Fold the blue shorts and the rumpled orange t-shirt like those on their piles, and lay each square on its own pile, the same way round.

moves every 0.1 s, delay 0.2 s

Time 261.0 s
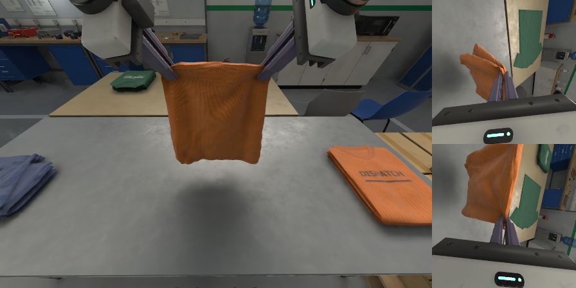C544 R530529344478575562498436577007e612506282 L477528343520575564498435576007e395503281 E500545

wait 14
B499500503
B498500509
B497500516
B496500523
R499499500 L499500500 B494500530
B493500537
B492500543
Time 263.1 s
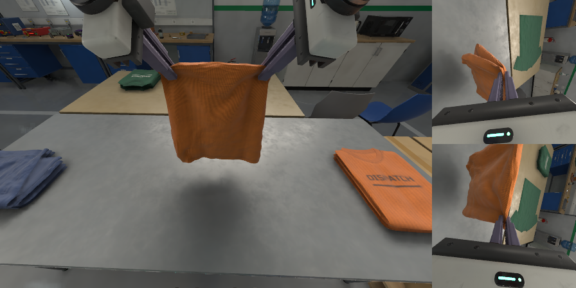C544 R530529344478575562498436577007e612506281 L477528343520575564498435576007e395503281 E500545

R499500500 B491499549
L499500500 B489499555
B488499561
L499499499500499500500 B488499565
B487499569
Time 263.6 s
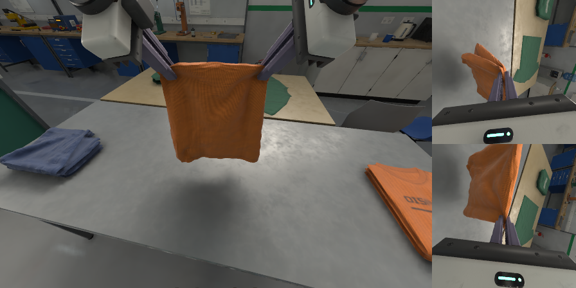C544 R529529344478575562498436577007e611505282 L476528343520575564499435576007e395503280 E500545

R500500500 B486499573
B485499576
B485499578
B485499580
L500500499 B485499581
